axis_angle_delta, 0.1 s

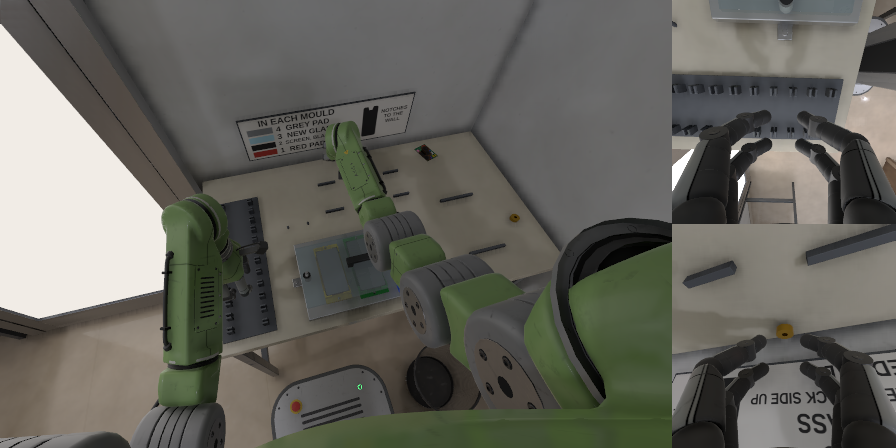R 781 -217 49, 60 -15 -79, 25 97 0, 37, tips 18 -27 147, 18 26 146, -18 27 147, -18 -27 147. L 399 133 100, 0 0 -100, -100 0 0, 28, tips 18 22 147, 18 -22 146, -18 -22 146, -18 22 146. Base. Head -15 58. Camera 100 -18 746, 51 -14 -85, -26 -97 0

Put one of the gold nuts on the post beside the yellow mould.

right position: 0.2 0.0 -0.3; rotation: -0.45 -0.19 0.87 0.1; gripper: 3.7; index: 0.0 0.0 0.0; middle: 0.0 0.0 0.0; ring: 0.0 0.0 0.0
left position: 0.0 0.0 0.0; gripper: 2.8; thumb: 0.0 -0.1 0.0; index: 0.0 -0.1 0.0; middle: 0.0 0.0 0.0; ring: 0.0 0.0 0.0
base: 0.0 0.0 0.0
